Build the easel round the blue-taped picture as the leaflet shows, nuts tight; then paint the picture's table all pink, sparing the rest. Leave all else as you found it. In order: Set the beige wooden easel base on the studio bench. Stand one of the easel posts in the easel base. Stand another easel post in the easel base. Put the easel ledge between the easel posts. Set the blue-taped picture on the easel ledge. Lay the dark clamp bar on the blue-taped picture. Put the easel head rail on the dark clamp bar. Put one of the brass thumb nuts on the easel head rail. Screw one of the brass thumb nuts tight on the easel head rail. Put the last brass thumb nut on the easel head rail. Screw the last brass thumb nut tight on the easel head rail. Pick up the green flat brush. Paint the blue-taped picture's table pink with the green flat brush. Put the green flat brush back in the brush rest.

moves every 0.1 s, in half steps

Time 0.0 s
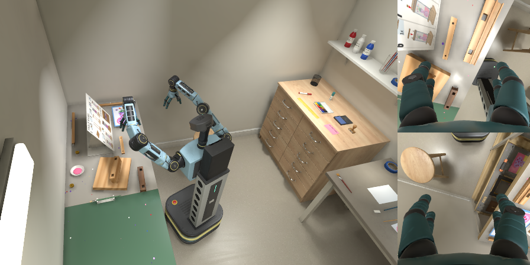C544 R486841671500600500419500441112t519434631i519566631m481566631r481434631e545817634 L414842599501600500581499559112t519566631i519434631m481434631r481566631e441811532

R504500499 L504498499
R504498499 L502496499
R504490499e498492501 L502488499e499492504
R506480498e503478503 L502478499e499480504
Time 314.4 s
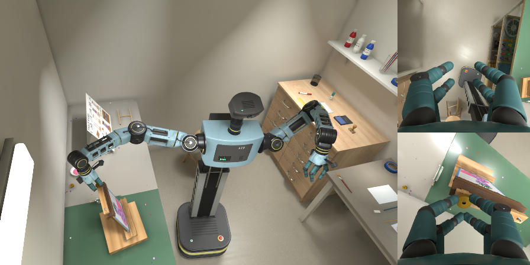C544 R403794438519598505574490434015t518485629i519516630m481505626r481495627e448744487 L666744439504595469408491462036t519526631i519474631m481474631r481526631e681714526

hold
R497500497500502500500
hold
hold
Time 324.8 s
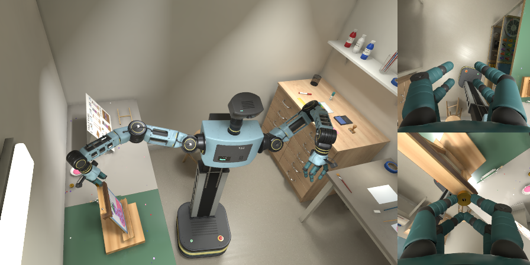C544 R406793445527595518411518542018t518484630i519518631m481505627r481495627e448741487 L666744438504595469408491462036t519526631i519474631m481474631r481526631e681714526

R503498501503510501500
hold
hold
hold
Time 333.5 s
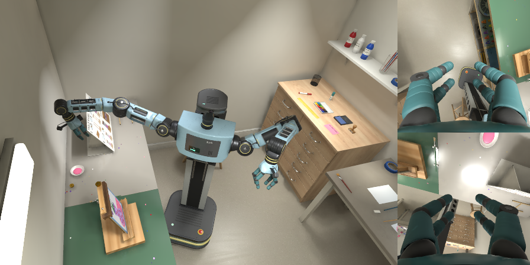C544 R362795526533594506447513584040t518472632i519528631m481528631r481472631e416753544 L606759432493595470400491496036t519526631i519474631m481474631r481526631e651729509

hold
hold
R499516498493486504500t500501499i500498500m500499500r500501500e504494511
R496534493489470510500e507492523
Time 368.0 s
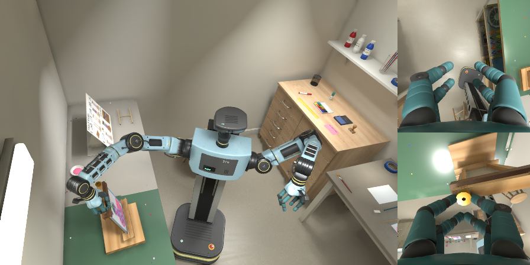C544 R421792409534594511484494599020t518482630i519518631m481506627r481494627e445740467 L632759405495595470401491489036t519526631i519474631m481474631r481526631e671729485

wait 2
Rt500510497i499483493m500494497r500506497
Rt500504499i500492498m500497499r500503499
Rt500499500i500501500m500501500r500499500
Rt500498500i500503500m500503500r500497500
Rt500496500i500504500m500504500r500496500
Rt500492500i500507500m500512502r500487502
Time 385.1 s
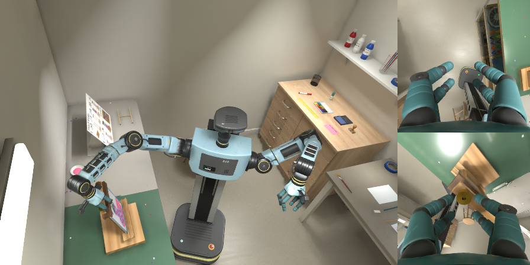C544 R418792413527595517408520534036t518474631i519526631m481525631r481475631e444740469 L632759405495595470401491489036t519526631i519474631m481474631r481526631e671729486

R482504504467366488500
R481504500467366488500
R484504495466366486500
R486504490466366486500
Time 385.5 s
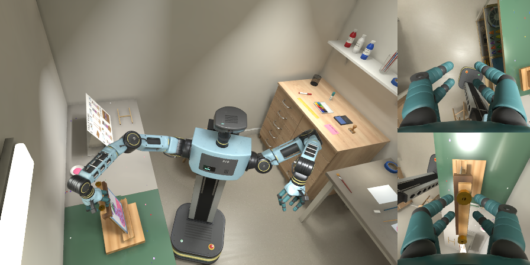C544 R415793413520596517417526451036t518474631i519526631m481525631r481475631e442743470 L631759405495595470401491489036t519526631i519474631m481474631r481526631e671729486

R489504487466366486500
R493504485465366488500
R497502484465366488500
R499500484467366488500
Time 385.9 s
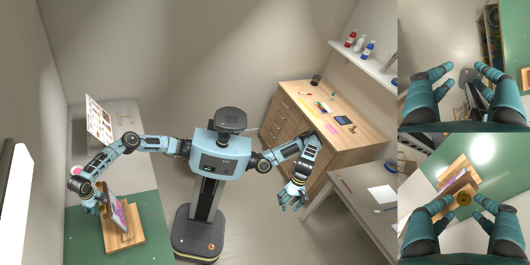C544 R413794410517598511483514402036t518474631i519526631m481525631r481475631e441745471 L631759405495595470401491489036t519526631i519474631m481474631r481526631e671729486

R503500482467366488500
R507500483466366486500
R512498486466366486500
R515496489467366488500
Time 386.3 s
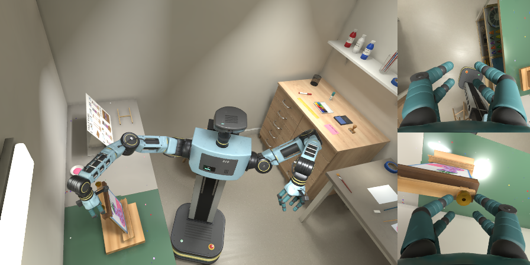C544 R414794406519598505562492422036t518474631i519526631m481525631r481475631e440747471 L631759405495595470401491489036t519526631i519474631m481474631r481526631e671729486

R518496492465366488500
R519496494467374488500
R516496497476412491500
R508496499488456495500
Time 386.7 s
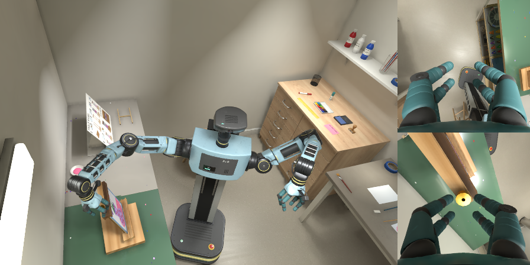C544 R417794404524597501596477487036t518474631i519526631m481525631r481475631e439749471 L631759405495595470401491489036t519526631i519474631m481474631r481526631e671729486

hold
R503498501500498500500
hold
Rt500505500i500494500m500494500r500506500
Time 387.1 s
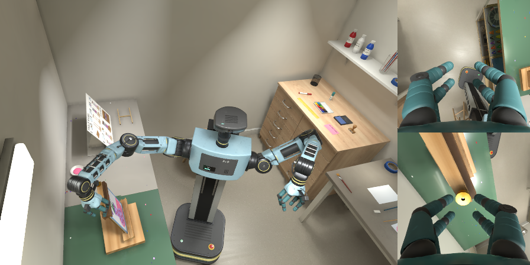C544 R417794404524597501597476494036t518474631i519526631m481525631r481475631e439749471 L631759405495595470401491489036t519526631i519474631m481474631r481526631e671729486

Rt500502500i500498500m500498500r500502500
Rt500505499i500492498m500492498r500508498
Rt500504500i500495500m500495500r500505500
hold
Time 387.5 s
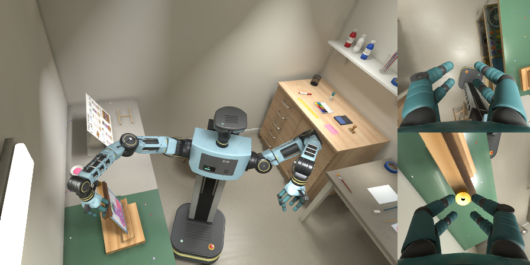C544 R417794404524597501597476493025t518479630i519520630m481519630r481481630e439749471 L631759405495595470401491489036t519526631i519474631m481474631r481526631e671729486

Rt500498501i500497501m500497501r500503501
R501498502500502500500t501500500i500499500m500499500r500501500
R499500503505518503500t500505499i500493498m500493498r500507498
R495502504509540503500t500510497i500486495m500487495r500513495
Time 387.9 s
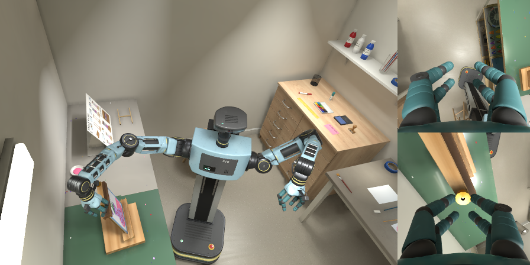C544 R417794404524597501597476490023t519479631i519518631m481516631r481484631e440749470 L632759405495595470401491489036t519526631i519474631m481474631r481526631e671729486

R491502505517568507500t500512496i500483493m500484493r500516493
R488502508522590510500m500489495r500511495
R489502510526602510500t500512496i500482493m500492497r500508497
R490500514526608510500
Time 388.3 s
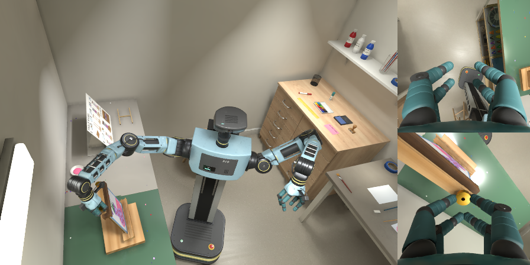C544 R415794405520598503581485443020t518481630i519517631m481506627r481494627e440748471 L631759405495595470401491489036t519526631i519474631m481474631r481526631e671729486

R490500516526608510500
R493500517528608510500e509486495
R495498518528608510500e510484492
R498498520529608512500
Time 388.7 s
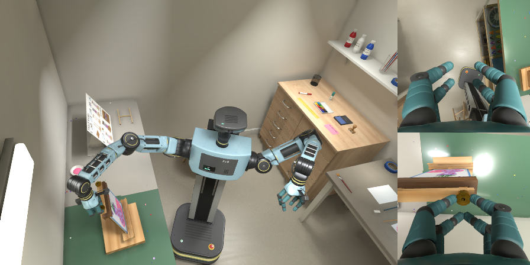C544 R413794407518598507527502404019t518482630i519517631m481506628r481494628e441746470 L631759405495595470401491489036t519526631i519474631m481474631r481526631e671729486

R502496518527608512500
R504496520527604512500
R505496515521584508500
R506496511515560506500
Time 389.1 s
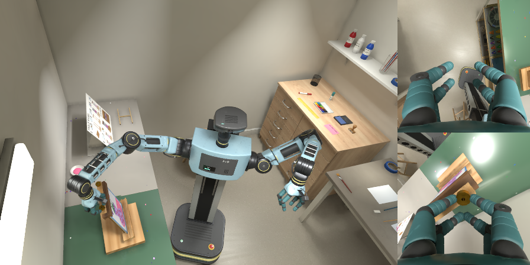C544 R413794411517598513465518408019t518482630i519517631m481506628r481494628e442744470 L631759405495595470401491489036t519526631i519474631m481474631r481526631e671729486

R505498509510544505500
R506498506509536503500
R506498506509536503500
R506496506509540503500
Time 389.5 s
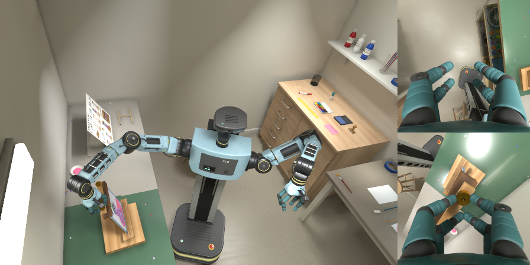C544 R413794412518597515443523421019t518482630i519517631m481506628r481494628e442744470 L631759405495595470401491489036t519526631i519474631m481474631r481526631e671729485

R509496510515560506500
R512496511521584508500
R516494510526600510500
R517494507526602510500
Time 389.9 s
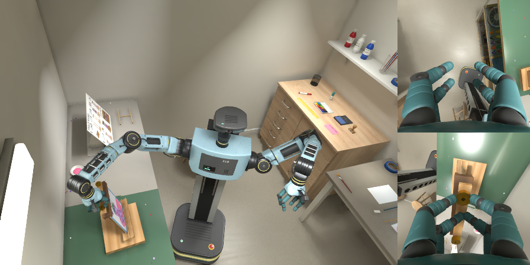C544 R415793413521596517413527458019t518482630i519517631m481506628r481494628e443743470 L631759405495595470401491489036t519526631i519474631m481474631r481526631e671729485

R515494506522584510500
R511496503516560505500
R509496503512544505500
R509498501509536503500
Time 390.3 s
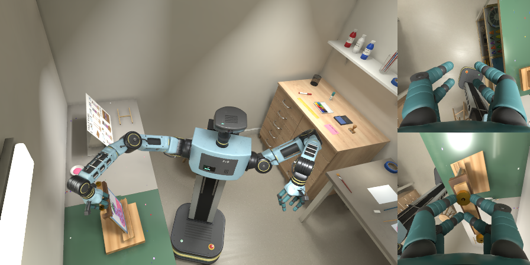C544 R417793413525595518403525502019t518482630i519517631m481506628r481494628e443742469 L631759405495595470401491489036t519526631i519474631m481474631r481526631e671729485

R509498501508536504500
R509498501509540503500
R513496500515560506500
R514496498521582508500e510488492
